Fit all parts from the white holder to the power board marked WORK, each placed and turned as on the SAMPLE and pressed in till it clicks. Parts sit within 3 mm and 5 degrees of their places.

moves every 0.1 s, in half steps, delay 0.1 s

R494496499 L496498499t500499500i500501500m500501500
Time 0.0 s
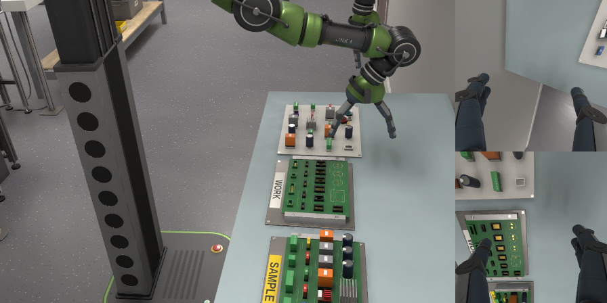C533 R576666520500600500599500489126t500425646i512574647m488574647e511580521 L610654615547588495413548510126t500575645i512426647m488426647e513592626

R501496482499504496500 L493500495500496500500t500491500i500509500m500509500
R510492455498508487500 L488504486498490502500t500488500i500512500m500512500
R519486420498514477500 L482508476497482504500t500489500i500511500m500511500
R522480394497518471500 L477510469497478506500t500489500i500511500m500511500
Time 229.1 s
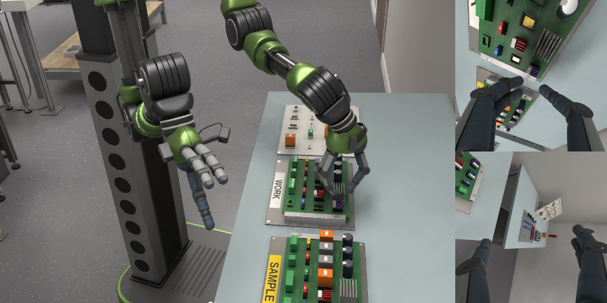C533 R487623408537541416516409462126t500425646i512574647m488574647e443637510 L554671474491597478598513514025t500521645i512479646m488480647e508605563

R500444502e503448496 L499444504e503444496
R500446502e500448498 L499446504e503444496
R500446502e500448498 L499446504e503442496
R497446504e500446500 L497446504e503442496
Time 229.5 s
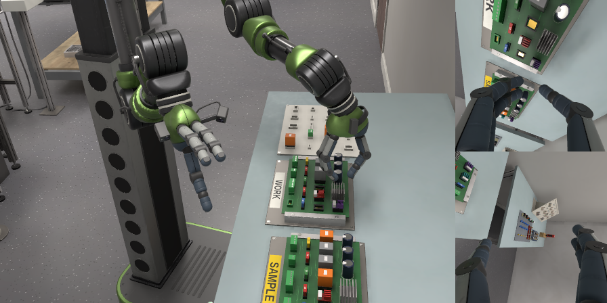C533 R487615408537541416516409462126t500425646i512574647m488574647e443630510 L554662474491597478598513514025t500521645i512479646m488480647e508598563

R497446504e500446500 L497446504e503440496
R497450504e500446502 L497450504e503440496
R499460504e497450506 L499460504e503442494
R499476504 L499476504
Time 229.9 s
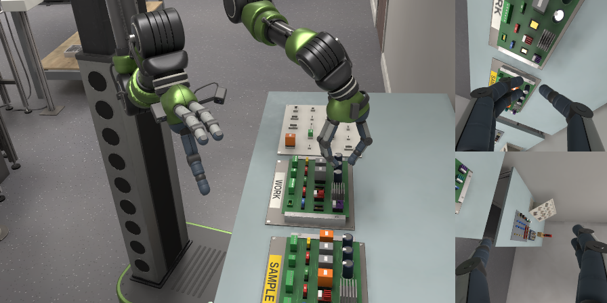C533 R487605408537541416516409462126t500425646i512574647m488574647e443621510 L554653474491597478598513514025t500521645i512479646m488480647e508589563

hold
hold
hold
hold
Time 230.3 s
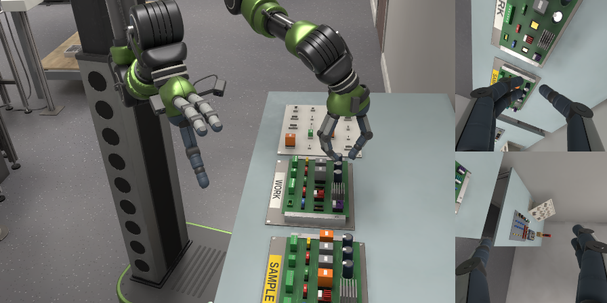C533 R487603408537541416516409462126t500425646i512574647m488574647e443617511 L554651474491597478598513514025t500521645i512479646m488480647e508584563

hold
L503500507495488505500t500502500i500499500m500498500
L508504510490474512500
L516508513485462516500
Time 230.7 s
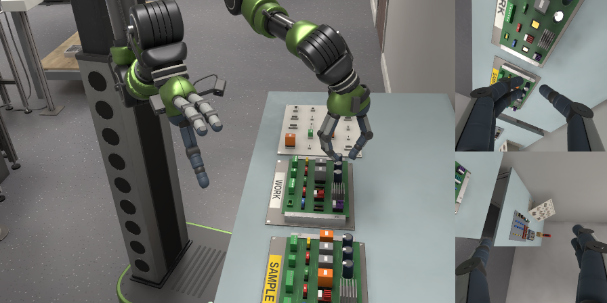C533 R487603408537541416516409462126t500425646i512574647m488574647e443617511 L554651474490597476597514517027t500522645i512479646m488479647e508584563

L518508513483460517500i500499500
L520506514483458517500
L520506514485458517500
L520506514485458516500
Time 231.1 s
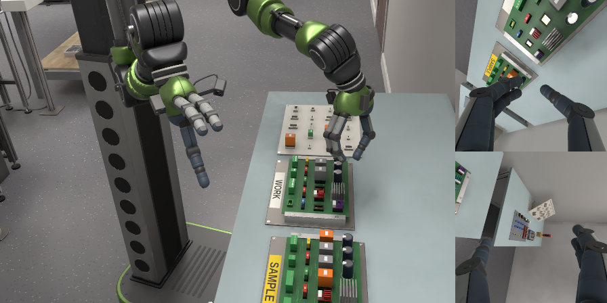C533 R487603408537541416516409462126t500425646i512574647m488574647e443617511 L558653475487592464589527538029t500523645i512478646m488478647e510586566

L521506516487458516500
L521506518487458516500
L525504519487458516500
L525504519487458514500
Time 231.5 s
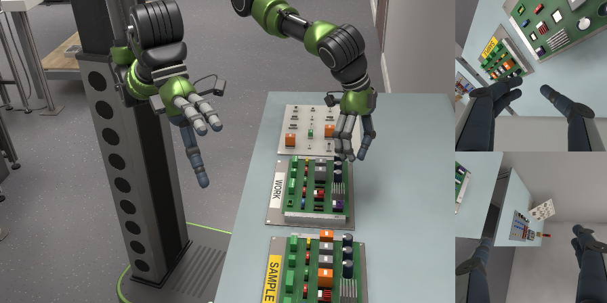C533 R487603408537541416516409462126t500425646i512574647m488574647e443617511 L562654477489588454573539556029t500523645i512478646m488478647e513587568

L527504519487458514500
L526506523489458514500
L526506525489456514500
L526506525491456515500
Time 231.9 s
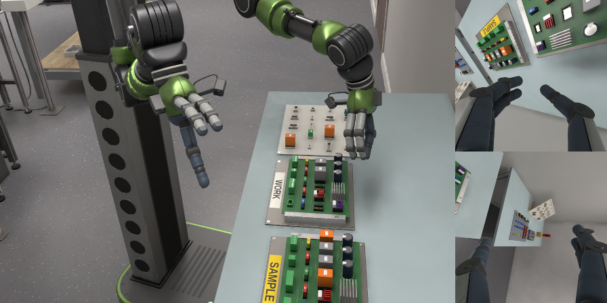C533 R487603408537541416516409462126t500425646i512574647m488574647e443617511 L567655480496583445550550571029t500523645i512478646m488478647e515590572

L527504527491456515500
L529506528491458515500
L529506532491458515500
L529508532493456515500
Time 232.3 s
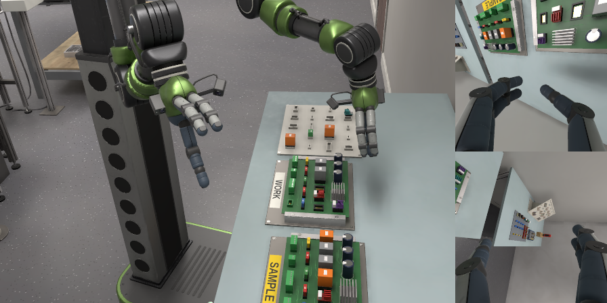C533 R487603408537541416516409462126t500425646i512574647m488574647e443617511 L572656484503580441529556577029t500523645i512478646m488478647e517591574

L526508533493456515500
L528506536493456515500
L528508538495456515500
L525508539495456515500
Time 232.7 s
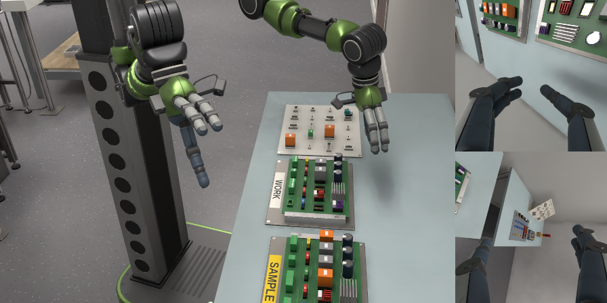C533 R487603408537541416516409462126t500425646i512574647m488574647e443617511 L578658490512579439499561579029t500523645i512478646m488478647e519593578

L525510541497456514500
L523510543497456514500
L523508543497456514500
L522510545497456516500
